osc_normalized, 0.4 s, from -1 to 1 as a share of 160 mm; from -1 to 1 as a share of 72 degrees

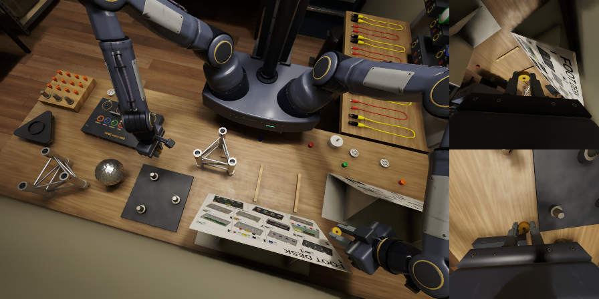R 375 -337 93, 0 0 -100, 100 -7 0, 24. L 523 280 251, -26 -33 -91, 79 -62 0, 24. Base. Camera 629 -29 858, -39 -7 -92, -25 97 3

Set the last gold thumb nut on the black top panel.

[0.000, 0.000, 0.000, 0.000, 0.000, 0.000, 1.00, -0.159, -0.593, -0.163, -0.003, -0.004, 0.013, 0.99, 0.000, 0.000, 0.000]
